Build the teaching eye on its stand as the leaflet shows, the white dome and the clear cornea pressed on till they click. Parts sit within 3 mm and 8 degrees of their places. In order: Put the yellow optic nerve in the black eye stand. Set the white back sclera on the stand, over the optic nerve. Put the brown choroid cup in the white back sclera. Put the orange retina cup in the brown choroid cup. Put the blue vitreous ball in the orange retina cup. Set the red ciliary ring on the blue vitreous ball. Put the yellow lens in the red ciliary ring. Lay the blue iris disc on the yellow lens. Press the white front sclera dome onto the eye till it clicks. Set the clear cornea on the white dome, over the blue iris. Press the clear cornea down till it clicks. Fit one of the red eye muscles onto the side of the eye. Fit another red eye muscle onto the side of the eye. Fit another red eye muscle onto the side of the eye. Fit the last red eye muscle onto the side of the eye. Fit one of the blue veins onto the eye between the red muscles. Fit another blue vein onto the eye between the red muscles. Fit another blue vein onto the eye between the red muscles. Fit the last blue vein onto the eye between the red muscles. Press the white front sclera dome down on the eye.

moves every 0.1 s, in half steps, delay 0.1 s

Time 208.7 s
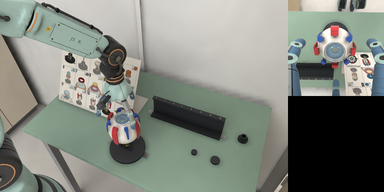C544 R472654395500600500445500584142t500419647i570540646m430540646e416539354

R500556500
R498556499
R500548500
R500534500
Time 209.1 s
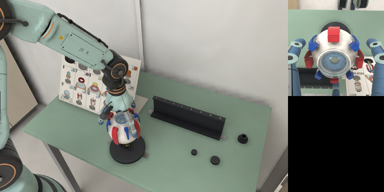C544 R472666395500600500445500584142t500419647i570540646m430540646e422542359

R500520500
R500508500
hold
hold
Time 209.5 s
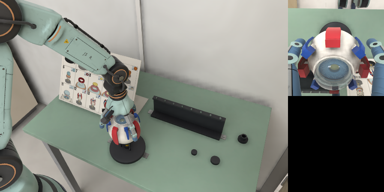C544 R472670395500600500445500584142t500419647i570540646m430540646e425543361

R500500500t500512500i489494500m511494500
hold
Rt500510500i490495500m510494500
Rt500506500i491495500m509495500
Rt500497501i498499501m502499501
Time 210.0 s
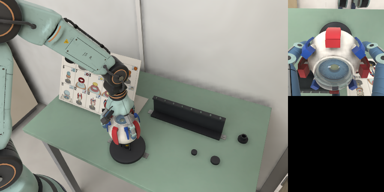C544 R472670395500600500445500584120t500430647i558534647m442533647e424543361

R500500500t500501502i495497502m505497502
Rt500506502i490494502m511493502
Rt500509501i488493501m513492501
Rt500510501i485491500m516491500
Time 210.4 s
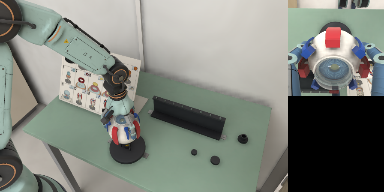C544 R472670395500600500445500584116t500431648i555532648m444532648e424543361

Rt500511500
hold
hold
Ri485492500
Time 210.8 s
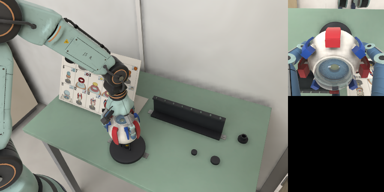C544 R472670395500600500445500584115t500431647i555531648m445532647e425543361

hold
hold
R499500497
R498500496500502500500
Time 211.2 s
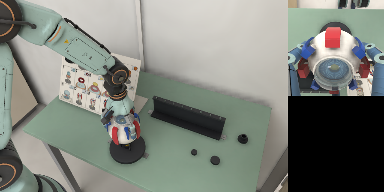C544 R472670395500600500445500584115t500431647i555532647m445532647e425543361

hold
hold
hold
R500500500500502500500
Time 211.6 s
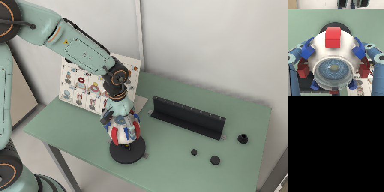C544 R472670395500600501446500584115t500431647i554532647m444532647e424543361

R500500500500504500500
hold
hold
hold
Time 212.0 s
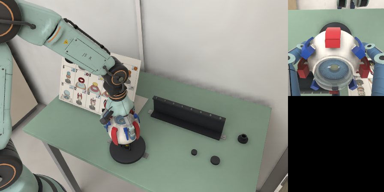C544 R472670395500600501448500585115t500431647i555531647m444532647e424543361

hold
R501500503
hold
hold
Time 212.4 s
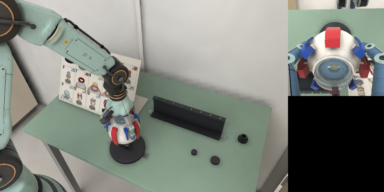C544 R472670395500600501448500585115t500431647i555531647m445532647e424543361

hold
Ri485494500m516492500
hold
hold
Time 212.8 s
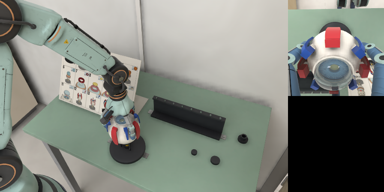C544 R472670395500600501448500585115t500431647i555531647m445532647e425543361

hold
hold
Rt500507501i491495501m510495501
Rt500502500i498499500m502499500
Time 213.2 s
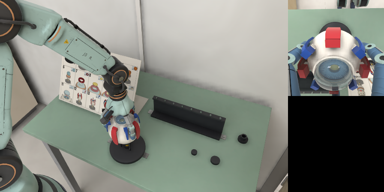C544 R472670395500600501448500585115t500431647i555532647m445532647e425543361

Rt500498500i501501500m499501500
Rt500496500i503502500m497502500
Rt500494500i506504500m494503500
Rt500491500i512507500m489507500
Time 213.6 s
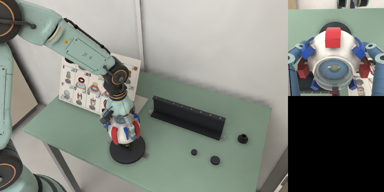C544 R472670395500600501448500585121t500427647i557533647m442534647e425543361

Rt500494500m491505500
hold
hold
Rt500501500
R500494500
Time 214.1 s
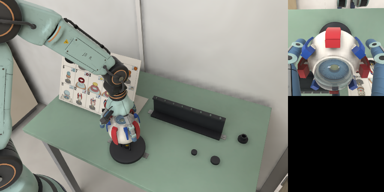C544 R472670395500600501448500585142t500420647i569540647m432539647e425543361

R500480500
R500464500
R500452500
R501440498
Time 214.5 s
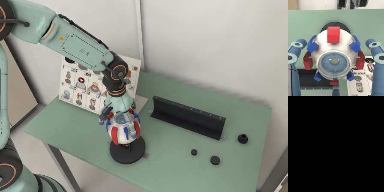C544 R472665395500600501448500585142t500421647i569540647m432539647e422542359

R501420498
R500406496
R498406492
R500418493
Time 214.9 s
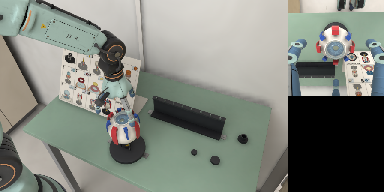C544 R472646394501600501448499585142t500421647i569540647m432539647e413538352

R502440494
R500464496
R501484498
hold
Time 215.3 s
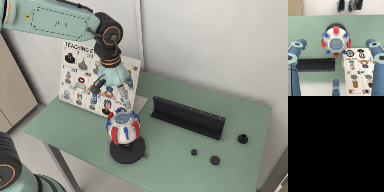C544 R472635393500600501448499585142t500421647i569540647m432539647e407536347

hold
hold
hold
hold
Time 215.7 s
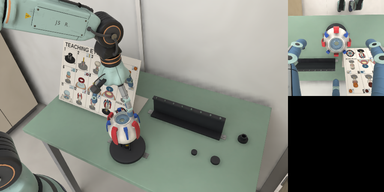C544 R472635393500600501448500585142t500421647i569540647m432539647e407536347

hold
hold
hold
hold
